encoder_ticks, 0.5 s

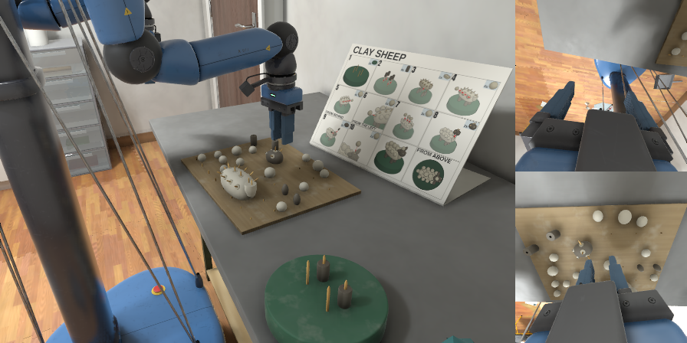R joints -12 0 94 0 -94 -3, 430 -145 97, 0 -1 -100, 25 -97 1, 30. L joints 0 -40 142 0 -106 0, 177 216 201, -7 0 -100, 0 -100 0, 94. Torso joints 831. Base. Camera 59 -916 454, 32 82 -47, 92 -38 -4
1915,2048,3122,2044,974,2013,30,2045,1590,3665,2045,842,2052,94,831,0,0,2048

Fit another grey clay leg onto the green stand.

1777,2151,2969,2049,1026,2142,30,2043,1590,3666,2046,842,2053,94,831,0,0,2048
